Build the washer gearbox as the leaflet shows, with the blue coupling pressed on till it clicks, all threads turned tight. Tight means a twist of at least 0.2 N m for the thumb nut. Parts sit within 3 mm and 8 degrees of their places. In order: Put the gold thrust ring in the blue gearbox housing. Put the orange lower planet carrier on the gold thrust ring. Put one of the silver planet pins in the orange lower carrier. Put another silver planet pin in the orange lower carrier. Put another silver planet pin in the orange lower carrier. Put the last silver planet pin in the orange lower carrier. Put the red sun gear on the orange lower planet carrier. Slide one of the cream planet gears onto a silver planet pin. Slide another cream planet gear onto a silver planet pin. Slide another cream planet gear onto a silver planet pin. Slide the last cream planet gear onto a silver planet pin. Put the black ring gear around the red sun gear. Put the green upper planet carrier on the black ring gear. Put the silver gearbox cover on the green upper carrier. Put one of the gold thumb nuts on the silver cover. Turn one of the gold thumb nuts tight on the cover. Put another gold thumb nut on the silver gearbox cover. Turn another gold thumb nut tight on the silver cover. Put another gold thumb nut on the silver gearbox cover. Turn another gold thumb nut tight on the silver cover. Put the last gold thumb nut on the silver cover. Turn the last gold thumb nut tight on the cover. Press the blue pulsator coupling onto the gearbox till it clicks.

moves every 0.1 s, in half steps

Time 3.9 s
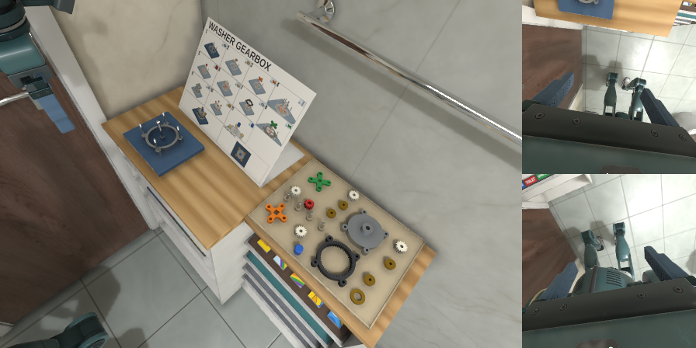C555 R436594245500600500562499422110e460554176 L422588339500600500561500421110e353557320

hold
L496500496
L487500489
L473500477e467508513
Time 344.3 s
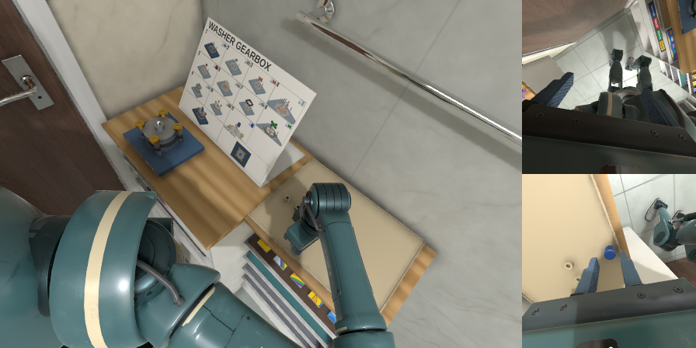C555 R537660309500600501421500439034e536596234 L353561321500600500600500501110e297542286

R496522502
R496528502
R498528500500498500500
R500526500
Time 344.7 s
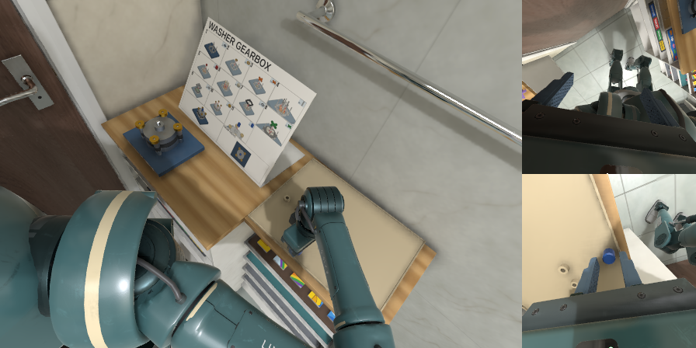C555 R536665309501600500421500438034e538596236 L353561321499600500600501501110e297542286

R500518500
R500510500
R500506500
hold
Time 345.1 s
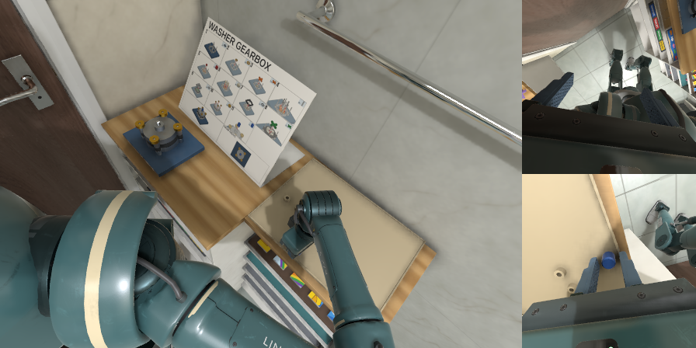C555 R536668309501600500422500438034e538596237 L353561321499600500600501501110e297542286

hold
R500500500500500500476
hold
hold
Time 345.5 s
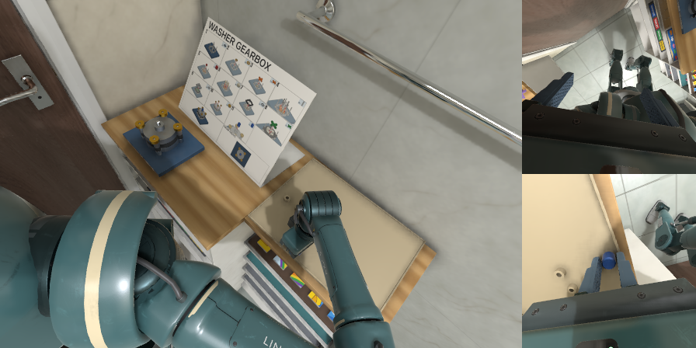C555 R536668309501600500422500438021e538596237 L353561321499600500600501501110e297542286

hold
hold
hold
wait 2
R500490500e498504496
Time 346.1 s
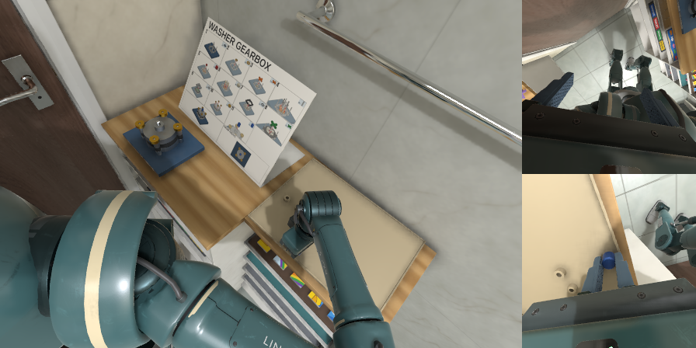C555 R536668309501600500422500438020e538596237 L353561321499600500600501501110e297542286

R500476500e496508496
R500458500
R498442502
R487436509500494500500
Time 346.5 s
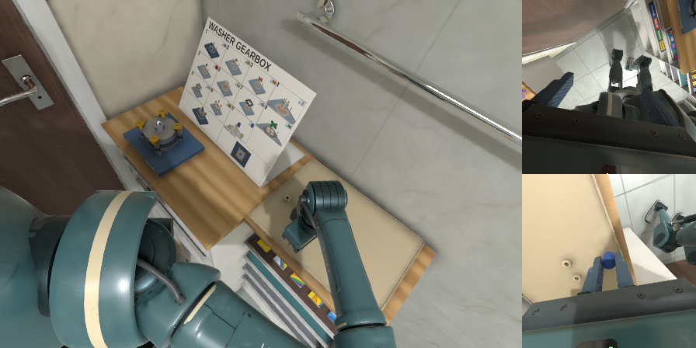C555 R536658310501600500422501438020e537596235 L353561321499600500600501501110e297542286

R472440521500488500500e512498519
R450456543498478500500e529500547
R430472562498468500500e540498578
R419480571500464500500
